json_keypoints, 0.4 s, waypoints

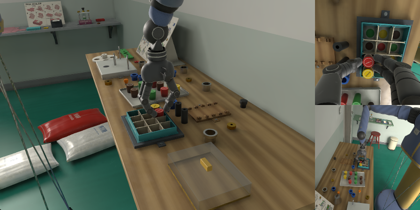R 547 -299 56, 0 0 -100, -95 30 0, 29, tips 0 -26 177, 15 25 178, -15 26 178. Camera 92 -931 460, 52 73 -45, 80 -60 -4
{"arm": {"points": [546.6, -299.3, 175.5, 570.5, -306.1, 55.6, 523.5, -291.4, 55.5], "thumb": [0.0, -26.1, 176.7], "index": [15.2, 25.1, 178.0], "middle": [-15.2, 26.2, 178.5]}}

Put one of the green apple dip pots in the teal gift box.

{"arm": {"points": [551.4, -290.4, 209.3, 578.0, -296.3, 89.4, 525.6, -282.9, 89.3], "thumb": [0.0, -29.3, 176.7], "index": [15.2, 27.3, 178.1], "middle": [-15.2, 27.0, 178.5]}}
